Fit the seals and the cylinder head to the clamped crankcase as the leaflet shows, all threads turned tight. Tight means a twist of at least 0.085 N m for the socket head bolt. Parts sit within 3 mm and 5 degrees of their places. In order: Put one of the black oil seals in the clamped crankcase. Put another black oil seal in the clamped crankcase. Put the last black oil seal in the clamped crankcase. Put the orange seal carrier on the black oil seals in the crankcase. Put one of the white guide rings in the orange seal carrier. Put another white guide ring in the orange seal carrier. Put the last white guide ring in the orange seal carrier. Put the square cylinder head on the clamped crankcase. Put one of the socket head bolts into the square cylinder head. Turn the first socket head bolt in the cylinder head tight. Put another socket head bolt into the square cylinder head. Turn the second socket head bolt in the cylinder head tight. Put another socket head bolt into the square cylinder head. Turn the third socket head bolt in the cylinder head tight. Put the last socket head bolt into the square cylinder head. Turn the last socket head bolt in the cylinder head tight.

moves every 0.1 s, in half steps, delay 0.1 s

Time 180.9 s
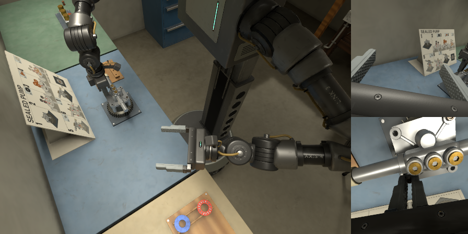C558 R423691403500600500548500413009e419601459 L490641315401507508508505600111e618615298

hold
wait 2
R500498500498500501510
R500498500498500501503
R500498500500474500500e500486496
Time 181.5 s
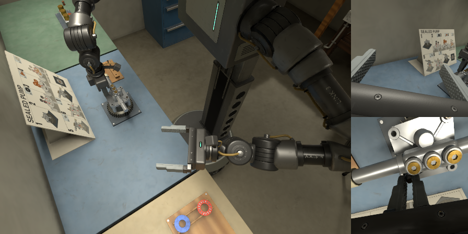C558 R423691403500600500548500412019e418602459 L490641315401507508508505600111e618615298

R501500502500426500500
R500500500500390500500
R502500499500376500500
R500498500500372500500e502470488
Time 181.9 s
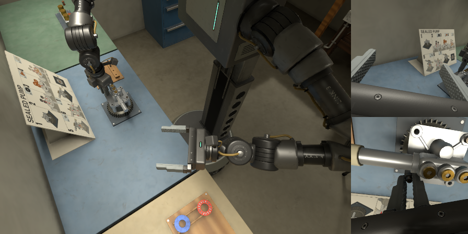C558 R423691403500600500592500460012e419597458 L490642315401507508508505600111e618615299

R501498502500372500500
R501498502500374500500e503466488
R500500500500374500500
R500500500500374500500
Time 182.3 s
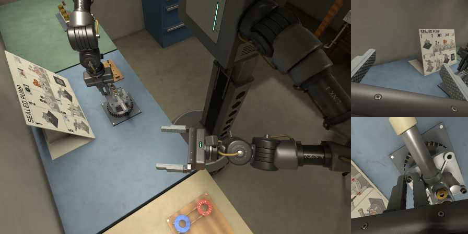C558 R423691403500600500588500547012e419591455 L490641315401507508508505600111e618615298

R500500500500374500500e505470487
R500498500498374501500
R501500502500374500500
R501500502500374500500
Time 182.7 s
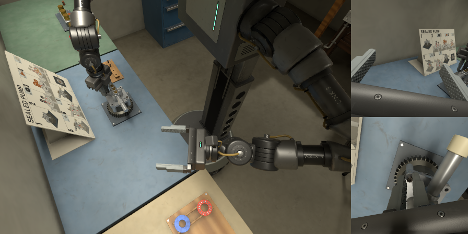C558 R423691403500600500519500598012e421585453 L490642315401507508508505600111e618615298

R500498500500374500500e505484491
R498498501500374500500e499498503
R500500500500374500500
R498500501499374498500e500498500
